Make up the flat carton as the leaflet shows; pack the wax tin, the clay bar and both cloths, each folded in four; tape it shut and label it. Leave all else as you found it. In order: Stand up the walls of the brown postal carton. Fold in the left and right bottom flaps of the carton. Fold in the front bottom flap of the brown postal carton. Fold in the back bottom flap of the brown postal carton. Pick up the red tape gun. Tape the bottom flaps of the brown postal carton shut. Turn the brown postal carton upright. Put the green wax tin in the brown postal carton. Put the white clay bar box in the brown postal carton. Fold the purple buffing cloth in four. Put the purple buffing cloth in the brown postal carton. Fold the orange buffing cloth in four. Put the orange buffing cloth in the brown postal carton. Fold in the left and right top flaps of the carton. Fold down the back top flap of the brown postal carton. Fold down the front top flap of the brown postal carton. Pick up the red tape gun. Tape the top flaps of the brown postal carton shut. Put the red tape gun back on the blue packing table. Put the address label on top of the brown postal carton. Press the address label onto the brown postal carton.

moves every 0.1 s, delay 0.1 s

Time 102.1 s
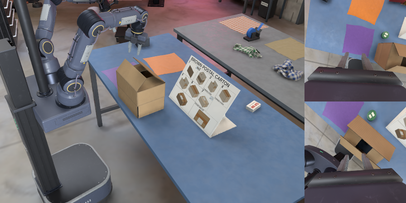C538 R478686603484598512595519475040e440617530 L439687678520597516562500422040e353636683

B521567530
B520564529
B519560527
B517553524
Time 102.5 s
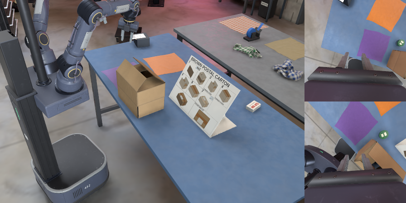C538 R465686640483598511597518483040e433617564 L420687711519597517569499427040e333636709

B515546521
B512536516
R501499496501500500500 B509527512
B505516507
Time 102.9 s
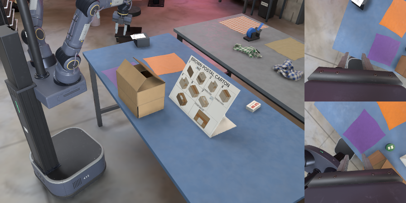C538 R454686663483598510598518489040e427617588 L405687732518597518572499431040e318636726

B503506503
B508500501
B520497501
R501501502 B533496502
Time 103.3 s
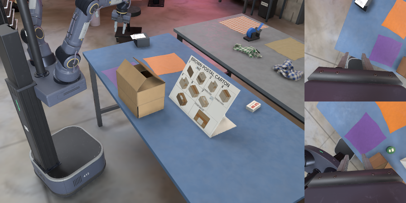C538 R454686666483598511598518490040e425616593 L404686735518597519573499432040e315636730

B545495503
B553494504
B560494505
B564494505
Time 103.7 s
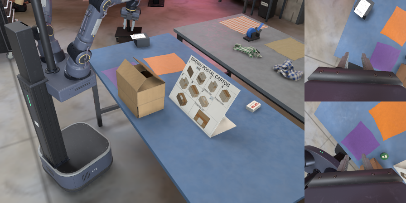C538 R468686681483598510598518491040e439617605 L418687749518597519574499433040e328636741

B566493505
B566493505
B561494504
B553495503
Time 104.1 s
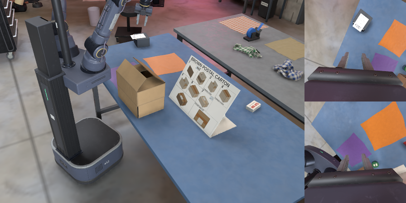C538 R488687701482598510598519492040e460617624 L437687768517597519575499434040e346636758

B544495503
B533496503
B522498502
hold
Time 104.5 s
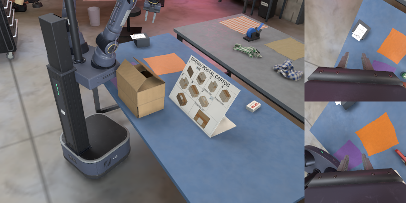C538 R501686713482598510598519493040e474616637 L449687780517597519575499434040e359635771

hold
hold
hold
hold
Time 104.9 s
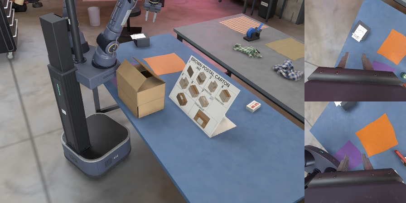C538 R500686713482598510598518493040e475616639 L449686780517597519575499434040e360635772

hold
hold
R501500498500499500503
R514506492500497499500
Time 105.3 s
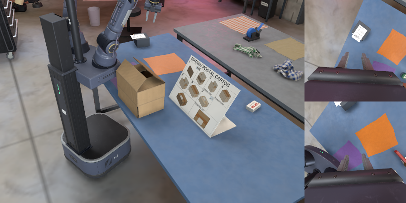C538 R501686714482598510598519493040e476617639 L449687781517597519575499434040e361636772

R529513485499494497505
R537517480499492496500
R537517480499491497500
R537516480499492497500
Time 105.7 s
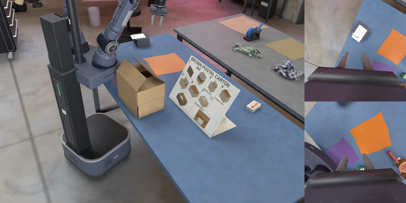C538 R513692708485599507599515502045e478618639 L449687781517597519575499434040e361636772

R537516481499492496505
R536517481499492496500
R537517480499492496500
R538517480499492496500
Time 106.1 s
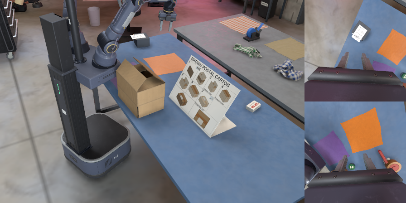C538 R528699700488599504598511513050e483621640 L449687781517597519575499434040e361636772

R536516481500491496505
R537516481500491496500
R537516481499492497500
R537516481499492497500
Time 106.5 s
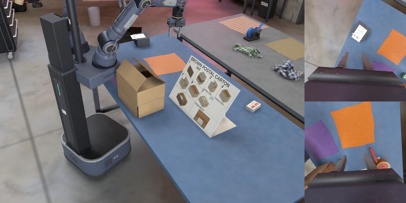C538 R544706692493600502597506525055e490626641 L449687781517597519575499434040e361636772

R537517481499492496505
R535517481499492496500
R532520482499492497500
R528524483500492498500
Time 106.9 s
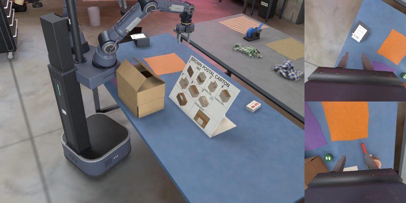C538 R559714684497600500593503537060e497632642 L449687781517597519575499434040e361636772

R524528485500493498500
R520530486500493498500
R518532486500493499500
R517533486500493500500
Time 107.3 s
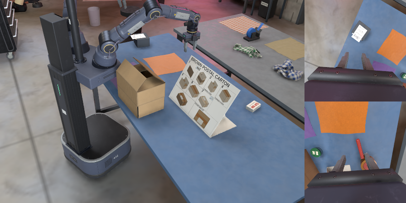C538 R569726678499600500589501547060e504640642 L449687781517597519575499434040e361636772

R517533487500493500500
R517534487500493499500
R517533487500494499500
R517533486500494499500
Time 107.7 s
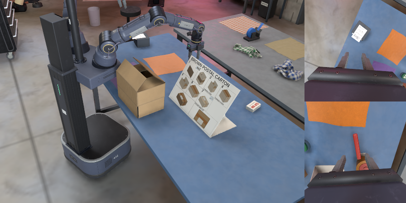C538 R577740673498600499583502555060e511651642 L449687781517597519575499434040e361636772

R516530488500494500500
R510519492500496500500
hold
R499499499
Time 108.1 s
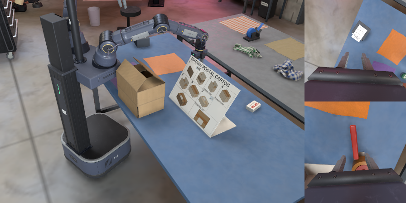C538 R583751669498600499580502561060e516662642 L449687780517597519575499434040e361636772

hold
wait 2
R499498501
hold
hold
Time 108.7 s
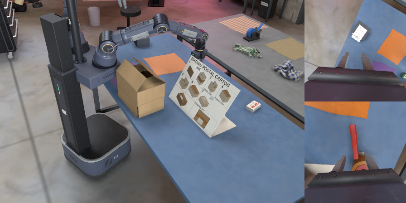C538 R583751669498600499580502561060e516661642 L449687780517597519575499434040e361636772

hold
R499507500501500499497
R499516500501499499493
R499521499
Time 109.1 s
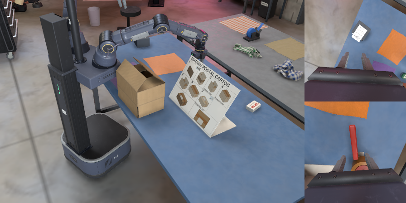C538 R583753669499600500580501561060e516662642 L449687781517597519575499434040e361636772

R500520499500500499493
R500520499
R499520500500500499497
R499519500
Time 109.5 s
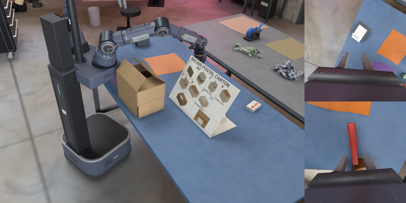C538 R583761669500600500579500561047e518666642 L449687780517597519575499434040e361636772

R499518499
R499516499
R499515500
R499509500
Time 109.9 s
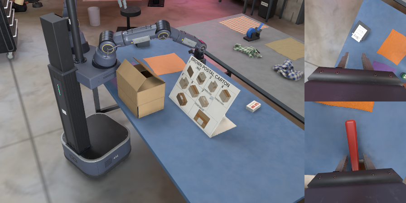C538 R583769669500600500579500561047e519671643 L449687780517597519575499434040e361636772

R499503500500500500497
hold
hold
R498499500500500499460
R498499500500500499460
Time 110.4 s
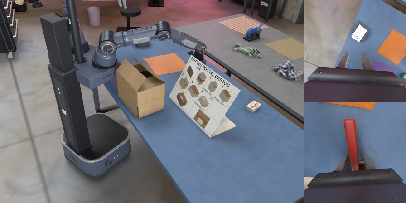C538 R583771669500600500579500561046e520673643 L449687780517597519575499434040e361636772

R499499499500500500468
hold
hold
hold
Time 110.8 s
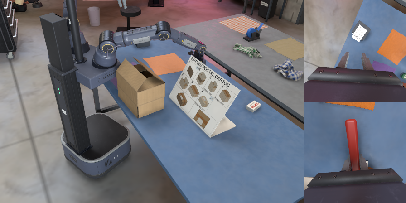C538 R583771668500600500579500561022e520673643 L449687781517597519575499434040e361636772

hold
R499489500
R499479500
R500472500
R498471500
R499471500
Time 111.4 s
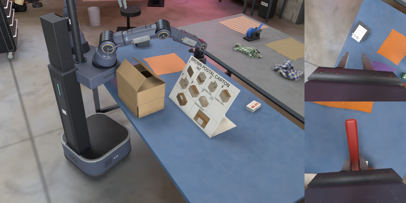C538 R583765668499600501579500561022e519669642 L449687780517597519575500434040e361636772

R499474499
R499483500
hold
hold
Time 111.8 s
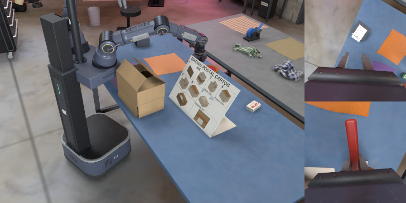C538 R583756668500600501579500561022e517664642 L449687780517597519575500434040e361636772

hold
R494482508500500497500
R488466517501500496500e490473498
R484456523501500495500e486467499
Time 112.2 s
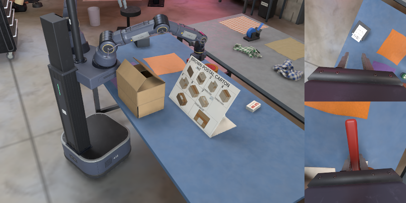C538 R582752671501600502579498561022e516662642 L450687780517597519575500434040e361636772

R484459521501500496500e486471501
R485460521502500497500e485473503
R485459522502500497500e484473503
R483459521502500496500e483473502
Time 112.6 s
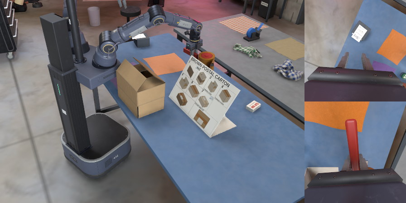C538 R576736680505600504579493561022e510649641 L449687780517597519575499434040e361636772

R482458520502499495500e482474500
R481461516503499495500e481475498 L498500500
R480460514503498495500
R479460512503498495500
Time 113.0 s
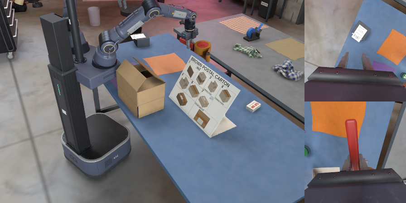C538 R569720688511599509578486561022e502638640 L449687781517597519575500434040e361636772

R479461511504498494500
R478461511504498494500
R478462511504497494500
R478462511503497494500
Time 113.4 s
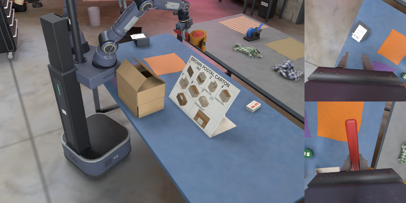C538 R560705693518597515575477562022e492628637 L449687781517597519575499434040e361636772

R478462510504497494500
R477464510504497494500
R476466510504497494500
R474471511504497494500
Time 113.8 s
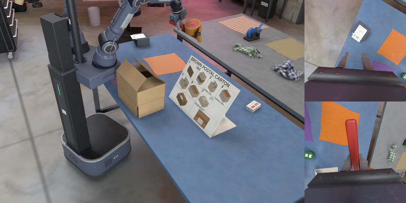C538 R551690697524594522570467563022e481620633 L449687781517597519575499434040e361636772

R471474511505497493500
R469479510506497493500
R468481510506496493500
R467482511506496493500
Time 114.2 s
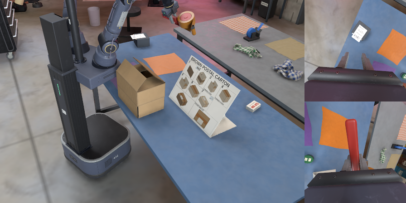C538 R539681702531590531564456563022e470615628 L449687781517597519575499434040e361636772

R468482511506496493500
R468482511506496493500
R469483509505497494500
R480489505503498496500
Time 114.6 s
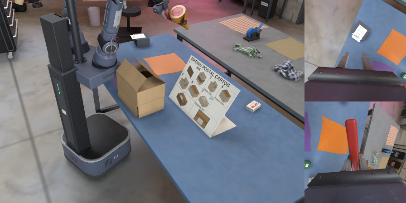C538 R527674707537584541556445562022e458612623 L449687781517597519575499434040e361636772

hold
R500499499
hold
R499498498500500498500
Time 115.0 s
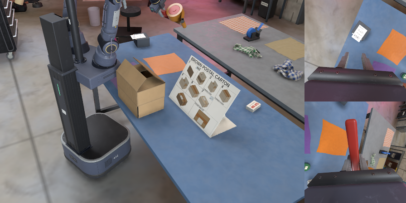C538 R523673708538582543555443561022e455612621 L449687781517597519575499434040e361636772

hold
B497500499
B489501497
B476503495
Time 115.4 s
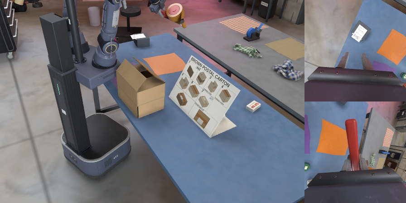C538 R523673708538582543554442561022e454612620 L449687780517597519575499434040e361636772

B462504492
B451505489
B444506487
B438507485
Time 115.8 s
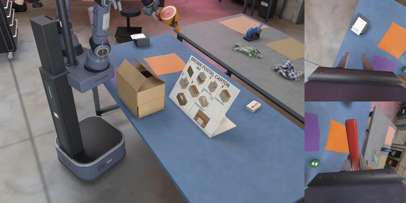C538 R511673692540582542556442559022e442612609 L439686767518597519573499432040e352635763

B435507484
B434507484
B435507485
B441506487
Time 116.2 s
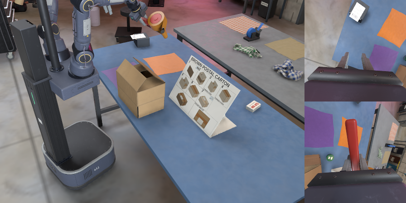C538 R492673669541582540559442557022e420612589 L424687747519597518570499429040e337636747

B450505489
R501499501 B461504491
B472503493
B485501496
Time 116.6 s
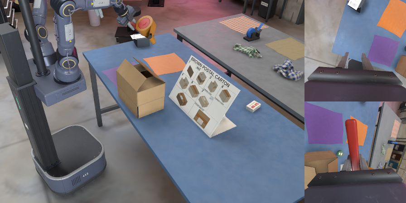C538 R478673653543581539560442555022e402612574 L412687732519597517568499427040e324636734

B493498497
B492491496
B484482491
B476473487
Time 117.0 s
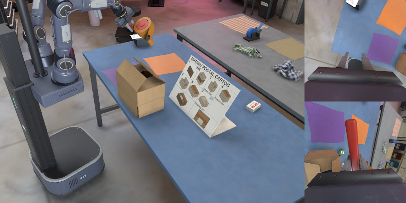C538 R477673648543582538561443555022e398612569 L412687729519597516567499426040e322636730

B469465483
B463458479
B459454477
B455450475
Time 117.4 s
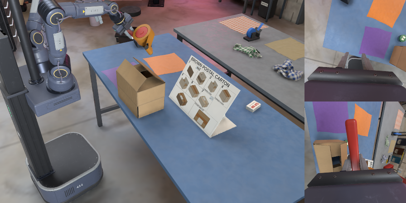C538 R477673619545582536564442551022e395612548 L417687703520597516563499422040e327636713

B454449475
B455450475
B456452475
B460456478
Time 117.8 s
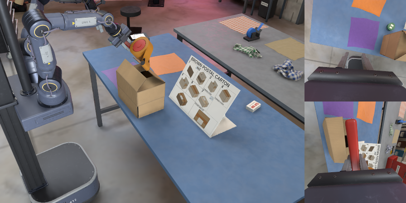C538 R477673581547582533567442546022e390612516 L422687669521597514557499418040e334636685

B466462481
B472468484
B479477488
B487486493
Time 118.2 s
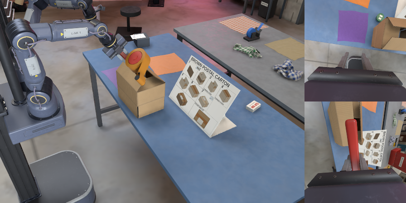C538 R474673553549582531570442542022e384612492 L425687644522597513553500415040e337636664

hold
hold
hold
hold
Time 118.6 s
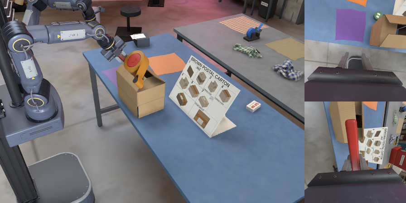C538 R474673550549582530570442542022e382612486 L425687641522597513552499415040e338636659

hold
hold
hold
hold
R504498499502503499500 L509497504501499495515
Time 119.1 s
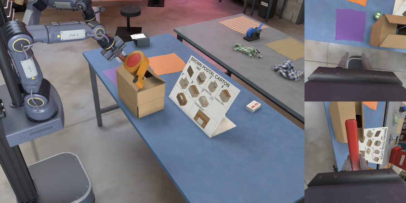C538 R474673549549582530570442542022e382612486 L425687641522597513552499415040e338636659

R509498499504506498500 L520495508502498491530
R513499498505507498500 L525494510502497489500
R513499498505507498500 L525494510502497489500
R512499498505507498500 L523492510502497489500
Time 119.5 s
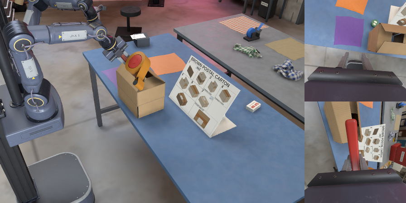C538 R477673549552579531572439534022e383612487 L432685643531594515554496416040e339636659

R511499498505507498500 L523491510502498489500
R512499498505507498500 L523491510503498488500
R513499498505507498500 L523491510503498488500
R512499498505507498500 L522490509502498489500
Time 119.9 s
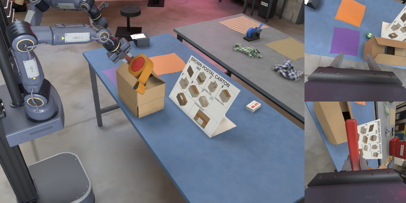C538 R483673549556576532574436521022e386612487 L442682648545587520556490418070e341637660

R511498497506507498500 L521489509502499489500
R511498497506506498500 L520489508503499489500
R511499497505506499500 L521488509503499489500
R511499497505506499500 L520488508502500489500
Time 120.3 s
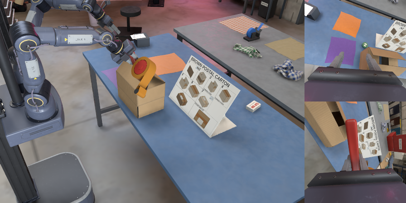C538 R488674548561572533574434508022e388613488 L451678652557579523556484419070e342638660

R511499497505507498500 L519488508502500490500
R511498497506507498500 L518487507503500490500
R511498497506507499500 L519485506503500489500
R516499495508508499500 L525481507503501485500
